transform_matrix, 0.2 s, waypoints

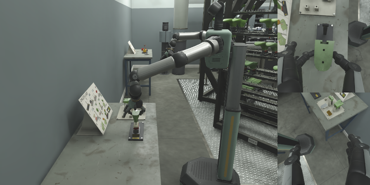R 498 -284 332, 13 61 -78, 98 -20 1, 126, tips 0 -75 145, 23 74 147, 0 74 147, -23 74 147. L 542 551 156, 15 -45 -88, -97 -25 -4, 42, tips 0 31 145, 23 -79 145, 0 -29 146, -23 -78 145. Base. Camera 98 1875 773, 29 -90 -32, -95 -30 -1
right matrix: 0.155 0.979 0.132 0.498 0.769 -0.204 0.606 -0.284 0.620 0.007 -0.784 0.332; gripper: 0.126; thumb: 0.000 -0.075 0.145; index: 0.023 0.074 0.147; middle: 0.000 0.074 0.147; ring: -0.023 0.074 0.147
left matrix: 0.202 -0.968 0.149 0.542 -0.856 -0.248 -0.454 0.551 0.477 -0.035 -0.878 0.156; gripper: 0.042; thumb: 0.000 0.031 0.145; index: 0.023 -0.079 0.145; middle: 0.000 -0.029 0.146; ring: -0.023 -0.078 0.145
base: 0.000 0.000 0.000

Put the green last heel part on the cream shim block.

right matrix: 0.155 0.979 0.132 0.498 0.769 -0.204 0.606 -0.283 0.621 0.008 -0.784 0.332
left matrix: 0.214 -0.966 0.144 0.542 -0.854 -0.257 -0.452 0.551 0.474 -0.026 -0.880 0.150; gripper: 0.028; thumb: 0.000 0.004 0.135; middle: 0.000 0.011 0.128
base: 0.000 -0.001 0.000
